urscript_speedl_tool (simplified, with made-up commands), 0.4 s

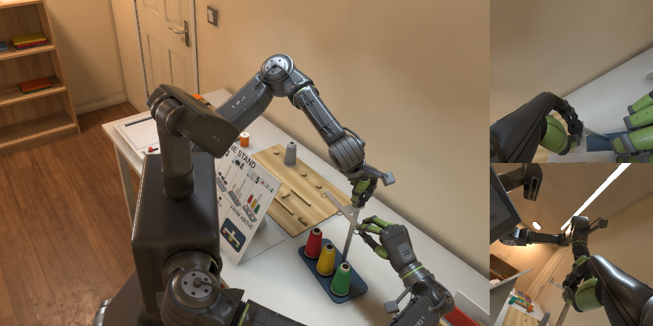R 317 751 706, -46 34 82, -16 -94 30, 4, tips 16 35 125, 25 54 126, 6 54 124, -10 43 56, -22 42 51. L 325 729 796, 0 100 -1, -71 -1 -71, 23, tips 16 -26 124, 23 -64 126, 6 -63 125, -10 -40 58, -21 -40 53. Base. Camera 1008, 2 61 79, 100 -2 0

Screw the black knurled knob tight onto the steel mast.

right: speedl(in_tool([0.000, 0.000, 0.000, 0.00, 0.00, 0.00]), a=5)
right: rq_move(255)
right: set_thumb([0.000, 0.000, 0.000])
right: set_index([0.000, 0.000, 0.000])
right: set_middle([0.000, 0.000, 0.000])
right: set_ring([0.000, 0.000, 0.000])
right: set_little([0.000, 0.000, 0.000])
left: speedl(in_tool([0.002, 0.000, 0.000, 0.00, 0.01, 1.81]), a=5)
left: rq_move(235)
left: set_thumb([0.000, 0.000, 0.000])
left: set_index([0.000, 0.000, 0.000])
left: set_middle([0.000, 0.000, 0.000])
left: set_ring([-0.002, -0.002, -0.001])
left: set_little([0.000, 0.000, 0.000])
set_base([0.000, 0.000, 0.000])
